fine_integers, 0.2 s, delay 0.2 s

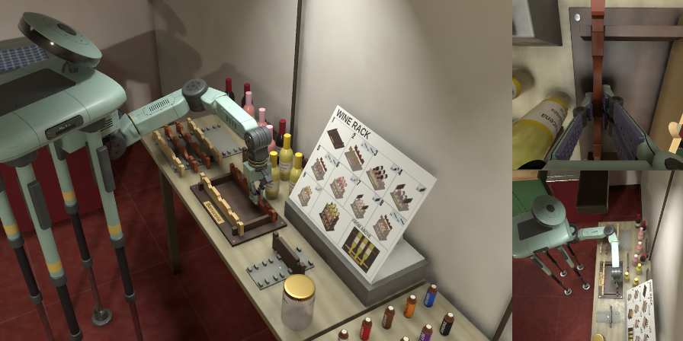R 462 -501 54, 1 1 -100, -94 35 0, 12. Base. Camera -630 -1403 1238, 61 51 -60, 65 -76 1
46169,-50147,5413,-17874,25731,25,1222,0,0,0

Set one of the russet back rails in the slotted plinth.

46188,-50135,4994,-17890,25728,16,2328,2,2,1
